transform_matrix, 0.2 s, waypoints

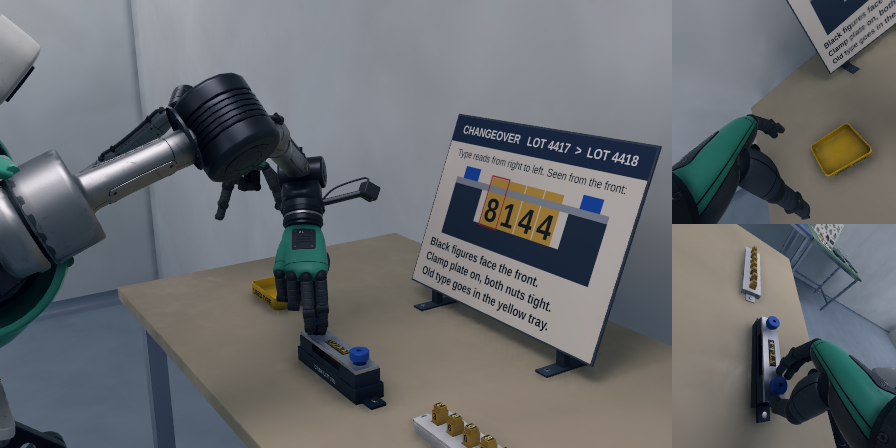R 496 -83 68, 1 1 -100, -48 -88 -1, 30, tips 15 24 124, 24 69 126, 7 69 125, -10 40 66, -21 39 60. L 541 251 158, 0 0 -100, -100 0 0, 96, tips 15 12 123, 23 -106 124, 6 -106 125, -10 -40 66, -21 -39 60. Base. Camera 11 -1054 511, 46 85 -27, 87 -48 -4
right matrix: 0.877 -0.480 0.007 0.496 -0.480 -0.877 0.009 -0.083 0.002 -0.011 -1.000 0.068; gripper: 0.030; thumb: 0.015 0.024 0.124; index: 0.024 0.069 0.126; middle: 0.007 0.069 0.125; ring: -0.010 0.040 0.066; little: -0.021 0.039 0.060
left matrix: 0.000 -1.000 -0.001 0.541 -1.000 0.000 0.000 0.251 0.000 0.001 -1.000 0.158; gripper: 0.096; thumb: 0.015 0.012 0.123; index: 0.023 -0.106 0.124; middle: 0.006 -0.106 0.125; ring: -0.010 -0.040 0.066; little: -0.021 -0.039 0.060
base: 0.000 0.000 0.000

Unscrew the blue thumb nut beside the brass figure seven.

right matrix: 0.885 -0.465 0.007 0.497 -0.465 -0.885 0.009 -0.083 0.002 -0.011 -1.000 0.068; gripper: 0.021; thumb: 0.015 0.028 0.124; index: 0.024 0.063 0.125; middle: 0.007 0.064 0.125
left matrix: 0.000 -1.000 0.000 0.541 -1.000 0.000 0.000 0.251 0.000 0.000 -1.000 0.158; ring: -0.010 -0.040 0.067
